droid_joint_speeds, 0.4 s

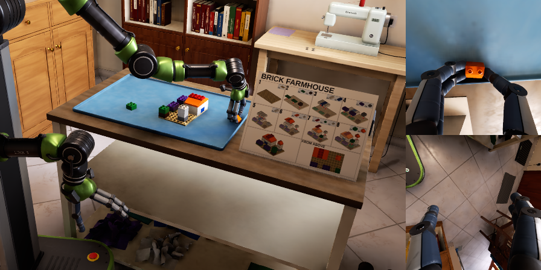R joints 1 -33 129 0 -105 0, 307 -227 1, 52 -2 -86, 86 -3 52, 126, tips 0 -75 146, 12 74 147, -12 74 147. L joints 16 37 53 -31 -63 -126, 690 445 23, 0 0 -100, 48 88 0, 28, tips 0 25 146, 12 -21 147, -12 -20 147. Torso joints 604. Base. Camera 586 -1149 817, -2 87 -49, 100 6 7

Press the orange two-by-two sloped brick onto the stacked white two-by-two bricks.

[0.00, 0.00, 0.00, 0.00, 0.00, 0.00, 0.00, 0.000, 0.000, 0.000, 0.000, 0.000, 0.000, 0.000, 0.000, 0.000, -0.02, -0.09, 0.21, -0.06, -0.04, 0.08, 0.92, 0.000, -0.048, -0.030, 0.000, 0.039, -0.018, 0.000, 0.036, -0.018, 0.000, 0.000, 0.000, 0.000]
